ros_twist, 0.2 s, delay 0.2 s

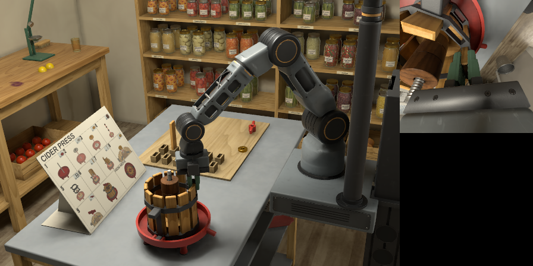R 385 302 187, 0 1 -100, -87 -49 0, 9. Base. Camera -177 1420 971, 39 -81 -44, -91 -41 -5

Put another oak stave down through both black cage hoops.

twist: {linear: {x: 0.000, y: 0.000, z: 0.004}, angular: {x: 0.00, y: 0.00, z: 0.00}}
gripper: {position: 0.024}
cmd_vel: {linear: {x: 0.000, y: 0.000}, angular: {z: 0.00}}
